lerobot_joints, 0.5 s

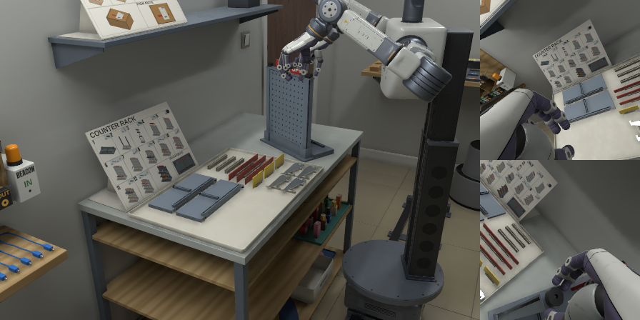R joints 119 13 -97 121 80 -89 112, 417 33 371, 0 0 -100, 100 -7 0, 32, tips 15 23 124, 23 71 125, 6 70 125, -10 40 66, -21 39 60. L joints 24 90 9 108 91 -86 15, 450 461 457, 0 0 -100, -100 7 0, 21, tips 15 -28 125, 24 -62 125, 6 -66 126, -10 -40 66, -21 -39 59. Torso joints 773. Base. Camera 364 1865 791, 17 -90 -40, -98 -18 -2
{"right_j1.pos": 119.1, "right_j2.pos": 13.3, "right_j3.pos": -96.8, "right_j4.pos": 121.1, "right_j5.pos": 79.7, "right_j6.pos": -88.9, "right_j7.pos": 111.8, "right_grip.pos": 33, "right_thumb_x.pos": 14.9, "right_thumb_y.pos": 23.5, "right_thumb_z.pos": 124.1, "right_index_x.pos": 23.5, "right_index_y.pos": 70.6, "right_index_z.pos": 125.1, "right_middle_x.pos": 5.9, "right_middle_y.pos": 70.4, "right_middle_z.pos": 125.1, "right_ring_x.pos": -9.7, "right_ring_y.pos": 40.2, "right_ring_z.pos": 65.6, "right_little_x.pos": -21.4, "right_little_y.pos": 39.3, "right_little_z.pos": 59.7, "left_j1.pos": 24.1, "left_j2.pos": 89.6, "left_j3.pos": 9.1, "left_j4.pos": 108.4, "left_j5.pos": 90.8, "left_j6.pos": -85.9, "left_j7.pos": 14.8, "left_grip.pos": 22, "left_thumb_x.pos": 14.8, "left_thumb_y.pos": -28.2, "left_thumb_z.pos": 124.5, "left_index_x.pos": 24.2, "left_index_y.pos": -62.4, "left_index_z.pos": 125.3, "left_middle_x.pos": 6.1, "left_middle_y.pos": -65.7, "left_middle_z.pos": 125.5, "left_ring_x.pos": -9.7, "left_ring_y.pos": -40.4, "left_ring_z.pos": 66.2, "left_little_x.pos": -21.5, "left_little_y.pos": -39.1, "left_little_z.pos": 59.4, "t1.pos": 773.0, "forward.pos": 0.0, "left.pos": 0.0, "turn_left.pos": 0.0}

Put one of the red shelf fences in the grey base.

{"right_j1.pos": 121.7, "right_j2.pos": 14.1, "right_j3.pos": -94.3, "right_j4.pos": 119.1, "right_j5.pos": 83.4, "right_j6.pos": -89.9, "right_j7.pos": 108.6, "right_grip.pos": 34, "right_thumb_x.pos": 14.8, "right_thumb_y.pos": 23.6, "right_thumb_z.pos": 124.1, "right_index_x.pos": 23.5, "right_index_y.pos": 70.5, "right_index_z.pos": 125.1, "right_middle_x.pos": 5.7, "right_middle_y.pos": 70.3, "right_middle_z.pos": 125.2, "right_ring_x.pos": -9.7, "right_ring_y.pos": 40.2, "right_ring_z.pos": 65.7, "right_little_x.pos": -21.1, "right_little_y.pos": 39.3, "right_little_z.pos": 59.9, "left_j1.pos": 21.2, "left_j2.pos": 84.8, "left_j3.pos": 10.6, "left_j4.pos": 111.8, "left_j5.pos": 87.9, "left_j6.pos": -85.2, "left_j7.pos": 16.7, "left_grip.pos": 7, "left_thumb_x.pos": 14.9, "left_thumb_y.pos": -33.3, "left_thumb_z.pos": 124.4, "left_index_x.pos": 24.4, "left_index_y.pos": -60.1, "left_index_z.pos": 125.1, "left_middle_x.pos": 6.0, "left_middle_y.pos": -60.2, "left_middle_z.pos": 125.3, "left_ring_x.pos": -10.7, "left_ring_y.pos": -40.4, "left_ring_z.pos": 66.2, "left_little_x.pos": -20.5, "left_little_y.pos": -39.1, "left_little_z.pos": 59.4, "t1.pos": 773.2, "forward.pos": 0.0, "left.pos": 0.0, "turn_left.pos": 0.0}
